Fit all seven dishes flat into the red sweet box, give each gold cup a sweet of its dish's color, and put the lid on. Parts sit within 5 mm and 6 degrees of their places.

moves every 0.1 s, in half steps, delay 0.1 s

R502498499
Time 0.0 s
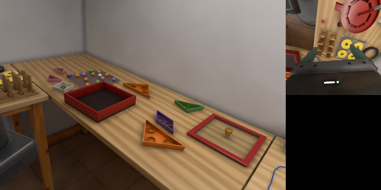C526 R321573487500600500408500538110e360478411

B502498495
B508493483
B516487467
R507500502 B522481452
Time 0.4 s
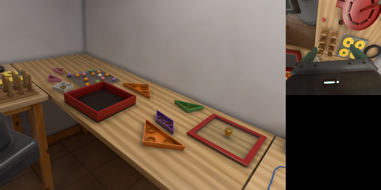C526 R327573489501600500409501542110e363478412

B526477441
B529474435
B530474434
B528475438
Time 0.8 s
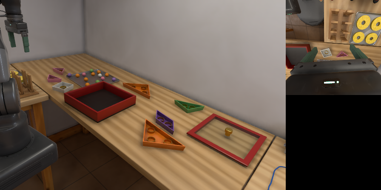C526 R364573502500600500418500558110e383478419

B524478446
B518484458
B512490473
hold
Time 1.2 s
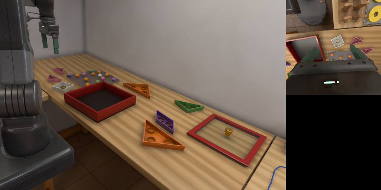C526 R395573507500600500428500569110e403478423

hold
hold
hold
hold
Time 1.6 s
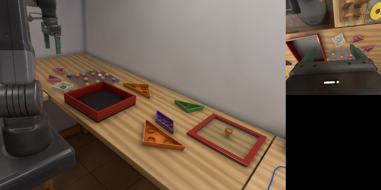C526 R396573508500600500428500570110e405478423

R496508507500500500460
R486518515500496500460
R473534533498486499460
R464548548498476499500
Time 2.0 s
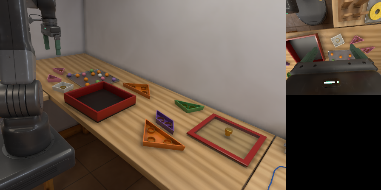C526 R394576510501600500426501568110e404479426

R455562559499460497500
R449568565499446497500
R447570568499440497500
R448570571499438497460
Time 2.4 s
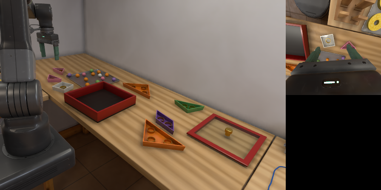C526 R384590524503600498408504540078e396486442

R448572571499438497460
R447572568502438497468
R450576563502442497500
R457578556502452497500
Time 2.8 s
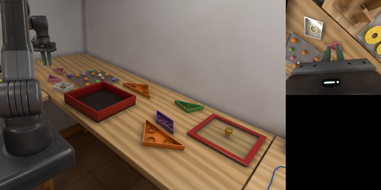C526 R372607540507600500400507493018e386500460

R471574541503468499500
R483564525503484499500
R493546512
R495528504
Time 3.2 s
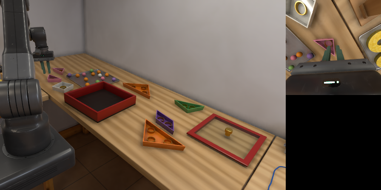C526 R366622549508600502404508473018e379512471

R501512498
hold
hold
hold
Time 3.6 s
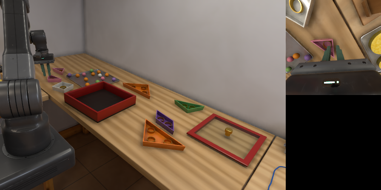C526 R366625549508600502404508473018e378515473

hold
hold
hold
R502496497
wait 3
R502510501500498500500
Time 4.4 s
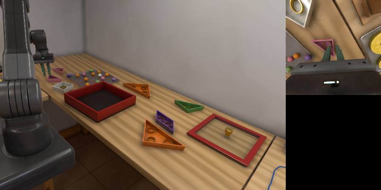C526 R366625549508600502404508473018e378514473

R505520503
R506524501
R503520499
hold
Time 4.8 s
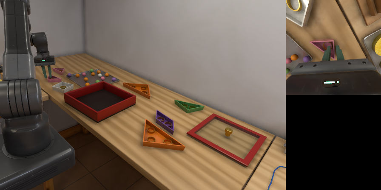C526 R367629549508600502404508473018e378516474

R499502497
R499498497500500500483
R501498498
hold
hold
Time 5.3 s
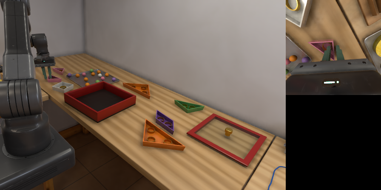C526 R367630549508600502404508473009e377517475

hold
hold
R501484498
R501468498
R501444498
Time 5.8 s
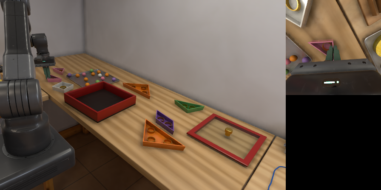C526 R367629549508600502404508473003e378517475

R503424495
R523412481500506500500
R548416464500514500500
R575440442500528500500
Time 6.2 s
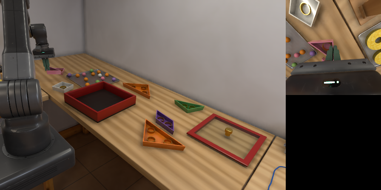C526 R369614548508600502404508474003e381508469

R594470426500540500500
R604490421500550500500
R605498419498558499500
R604500421498560499500
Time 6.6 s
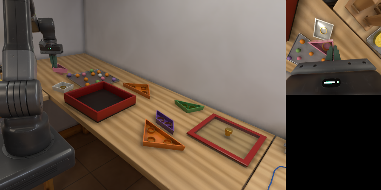C526 R388606533508600500400508503003e392495457

R604498421499560497500
R605498419499562497500
R605498419500562500500
R605498419500560500500
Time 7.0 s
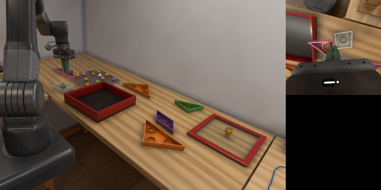C526 R410606515507600496412508547003e403488447

R603498420498560499500
R603498420498560499500
R604498421498560499500
R604498421498558499500
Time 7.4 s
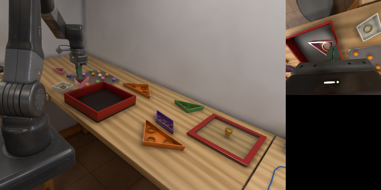C526 R433606497504600493443508582003e413483437

R604500421499556497500
R602502424499546497500
R595506429500532500500
R577518442500518500500
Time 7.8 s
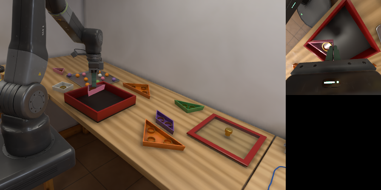C526 R455606480501600492480508598003e422480430

R556530457499508497500
R531530476
R512524491
R503512499
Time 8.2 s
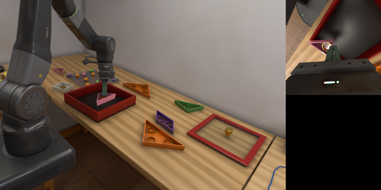C526 R467612470501600492489508599003e429481431

R500504500
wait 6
R498500499
hold
hold
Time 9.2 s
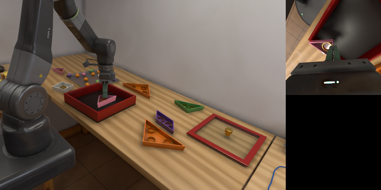C526 R468614470501600492489508599003e430482432

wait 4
R502508497497500501500
R505520496497502501500
R504528498498502499500
R502530497
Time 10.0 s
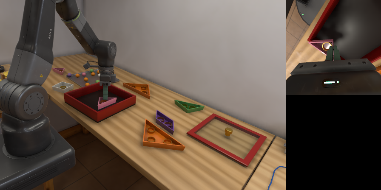C526 R468617469501600490490510599003e431483435

R499530497
R499528497
R500524500
R501524498
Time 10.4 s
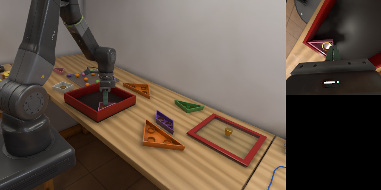C526 R468624469501599490490510599003e434486440

R500522496
R501516494500500500510
R500508496500500500509
hold
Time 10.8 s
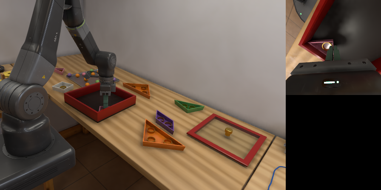C526 R469628469501599490490510599003e436488444

hold
hold
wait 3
R499486497
R501468498
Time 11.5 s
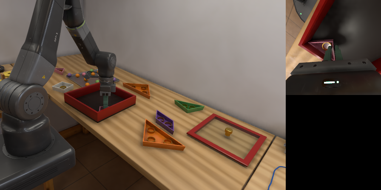C526 R469628469501599490490510599012e436489444

R505442496
R514424488502496501540
R548432464504488500540
R581454439504480500540
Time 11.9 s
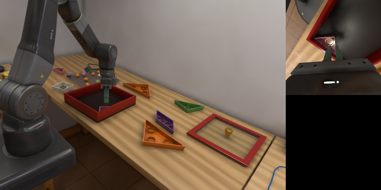C526 R470617468501600491488509599012e432483434

R600476427503474502540
R607492424503468502540
R608500423503466499540
R609502421503466499526
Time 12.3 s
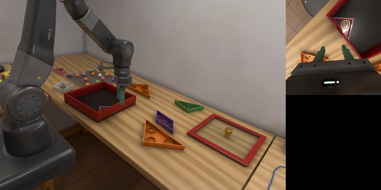C526 R490610453501600495470505595064e438481424

R609502421503466499500
R608504423503466499500
R600516427503468502500
R590534433503474502500
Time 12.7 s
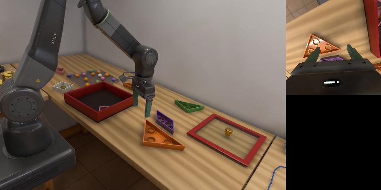C526 R514610435501600498446502584090e452484419

R564552452502484501500
R535560472500492500500
R514550488
R505532496
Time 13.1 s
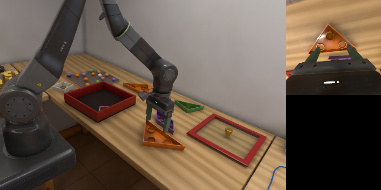C526 R528620424499600500435499576090e468492418

R498514499
hold
hold
hold
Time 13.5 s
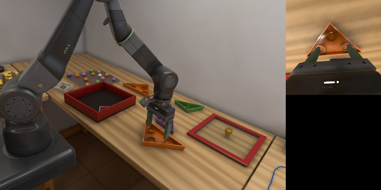C526 R529625424500600500435500576090e471494419

hold
hold
hold
R496498500
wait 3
R509502505501498498500
R518506509
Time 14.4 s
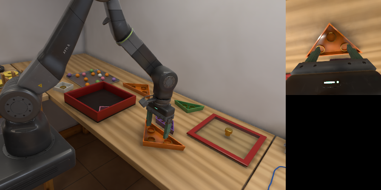C526 R529625424500600500435500576090e471494419

R515520507
R505532503
R500530500
R498522499
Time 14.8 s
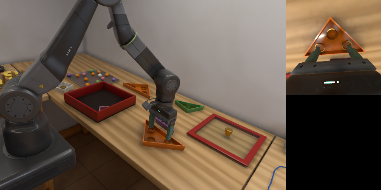C526 R532629425500600500435500576090e475497421

R498510499
hold
R497500501
R497500501500500500485
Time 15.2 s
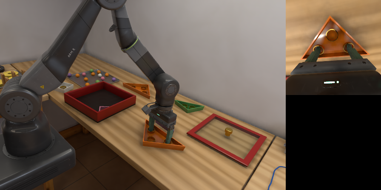C526 R532632425500600500435500576090e477499421

hold
hold
hold
hold
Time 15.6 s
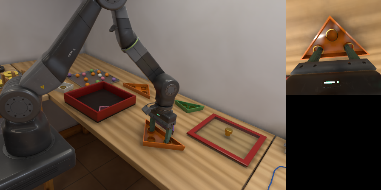C526 R532633425500600500435500576077e477499421

hold
R498484499
R498468499
R497444501
R493426503
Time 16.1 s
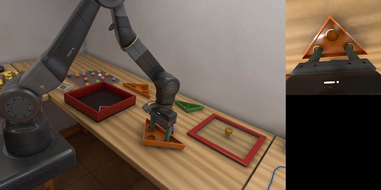C526 R532630425500600500435500576077e475498421

R479414515498494499500
R460414532500486500500
R432438555500472500500
R413468571500458500500
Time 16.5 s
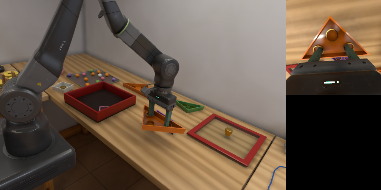C526 R528612429500600500431500572077e462489418

R403488579500448500500
R403496579500442500500
R404500577500440500500
R404500577502438501500
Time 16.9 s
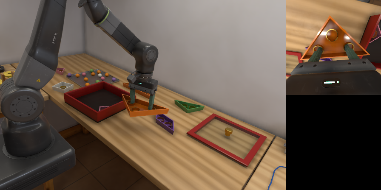C526 R508608446501600500409501542077e448484422

R404498577501438503500
R404498577500440500500
R406500578502440501500
R404500577502438501500
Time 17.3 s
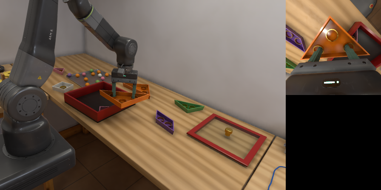C526 R488608463501600500400501497077e437482426

R406498578502438501500
R406498578502440501500
R406500578501440503500
R403500579499442502500
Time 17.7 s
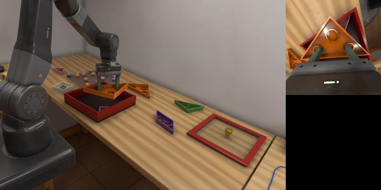C526 R468608481501600500412501452077e428482432

R407502577500454500500
R413508571502466501500
R430520558502480501500
R448530543502492501500
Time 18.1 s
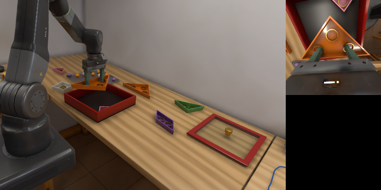C526 R448609498500600500434500425077e421484440

R471530525
R490522508
R499512502
hold
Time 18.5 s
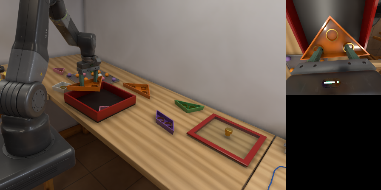C526 R441615504500600500437500422077e418487447

hold
hold
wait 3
R502508497500498500500
R503520495
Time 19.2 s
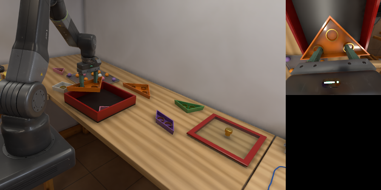C526 R441616505500600501437500422077e418488448

R502528497
R501528498
R501528498
R499526497
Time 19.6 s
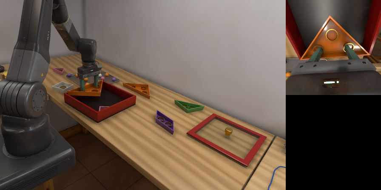C526 R441623504500600500438500422077e419490452

R499524497
R499522497
R501518498
R498516499500500500510
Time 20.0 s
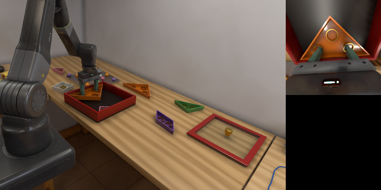C526 R441629504500600500438500422077e419493456

R498508499
hold
hold
hold
